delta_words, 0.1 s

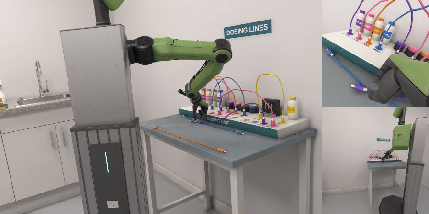R 182 383 1529, -16 96 23, 76 -3 65, 12, tips 15 28 124, 15 66 125, 7 43 74, -10 40 66. Base. Camera 1220, -2 19 98, 100 9 0

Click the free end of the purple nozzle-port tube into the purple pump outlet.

R left 9 down 9 away 7 tipaway 2 ccw 4 tipleft 4 open 1t500500500i500500500m500500499r500500500 B500500500
